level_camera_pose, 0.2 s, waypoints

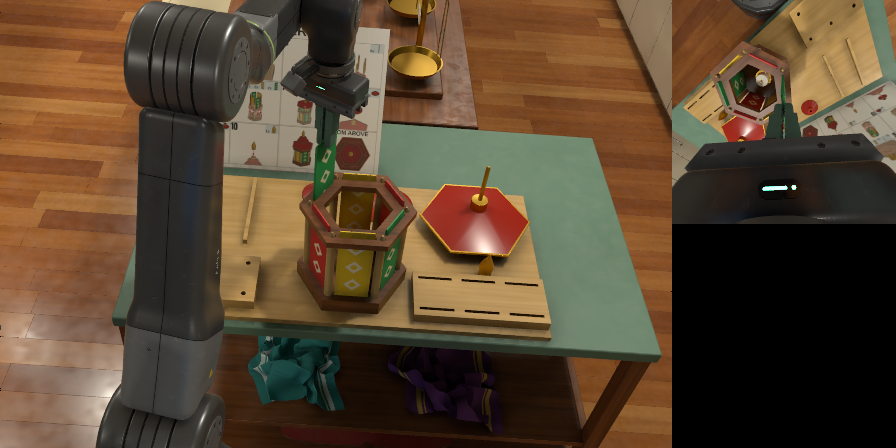R 27 739 929, 0 100 -1, -84 0 54, 3. Base. Camera 1039, 4 71 71, 100 -6 0
R507685482500600499416500554003 B500500500

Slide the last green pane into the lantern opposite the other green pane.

R507701482500600500415500553000
